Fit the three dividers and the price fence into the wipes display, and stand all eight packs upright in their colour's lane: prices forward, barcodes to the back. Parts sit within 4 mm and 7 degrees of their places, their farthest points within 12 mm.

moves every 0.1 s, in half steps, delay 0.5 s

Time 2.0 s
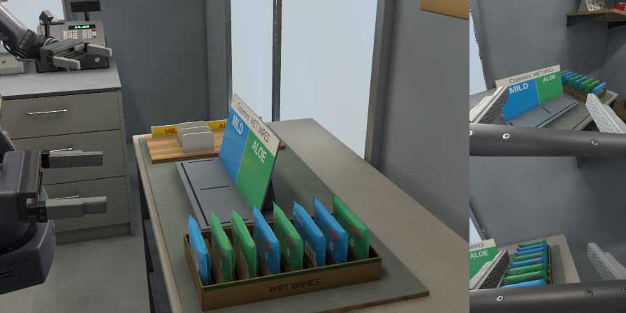C523 R454579418596507526525514404110e392508442 L412572585589507455454507411110e330510569

hold
B503496495
B510486484
B519472469
B526460458
B529455452
B528456452
B525461457
B518473470
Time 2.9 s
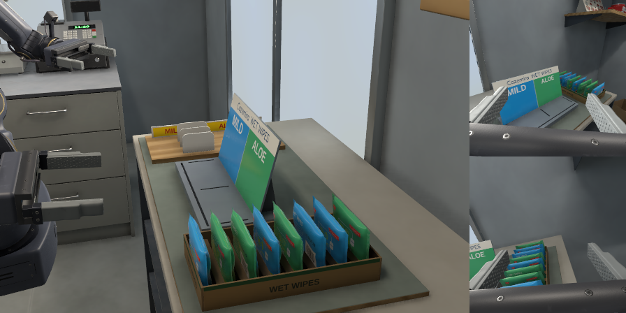C523 R455579414597507523522514403110e393508440 L417572582587507452452507413110e334510568

B509487485
hold
hold
hold
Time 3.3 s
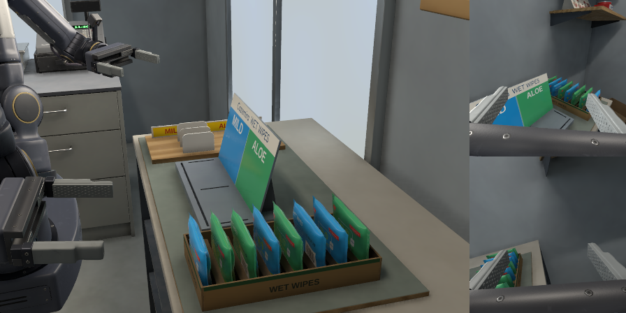C523 R462580389599507510509514401110e403508424 L447572560580507441440507420110e361510559

hold
hold
hold
hold
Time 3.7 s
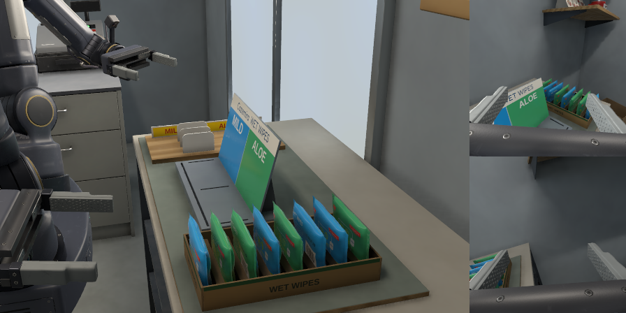C523 R463579382600507506505514401110e406508418 L455572554578507438437507423110e372510554

L501508514502494504460
L504520530507486510460
L508536552512474519460
L511546567514466525460
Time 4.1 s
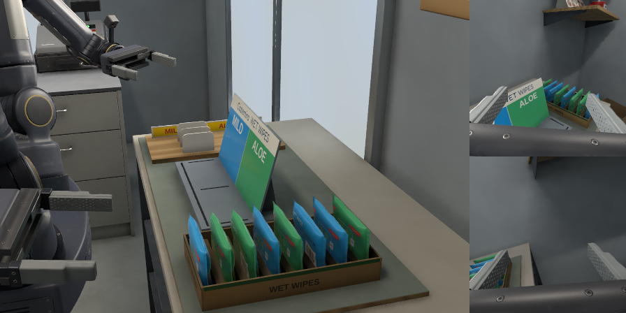C523 R463579382600507506505514401110e406508418 L455572554578507438437507423110e372510554

L512552575512464529460
L510556581512462531460
L510556583511460533464
L508554584509460533500
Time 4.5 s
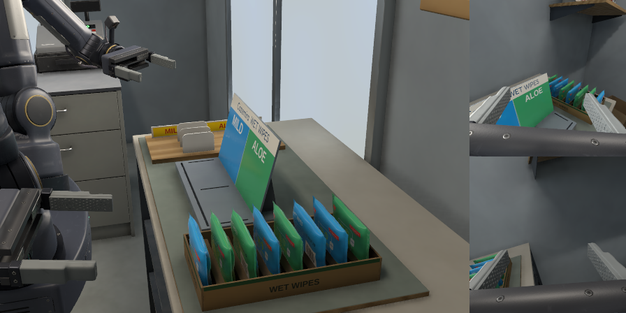C523 R463579382600507506505514401110e406508417 L455575558581513443442506419096e371510554

L508556582507460534500
L506556580503460534500
L504556580501460536500
L502556582499460536500
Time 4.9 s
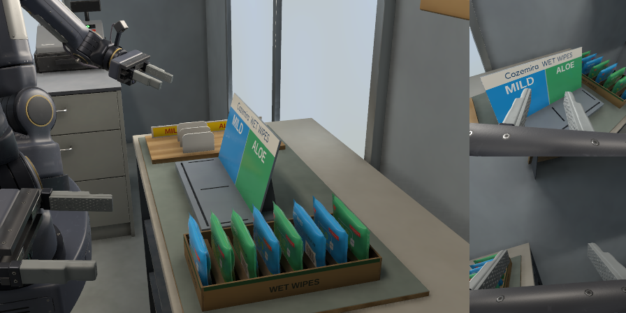C523 R463579382600507506505514401110e406508417 L458586574588535468464504407038e371510552

L504558580497462536500
L506564578495462535500
L515574565496468526500
L522582550497476518500
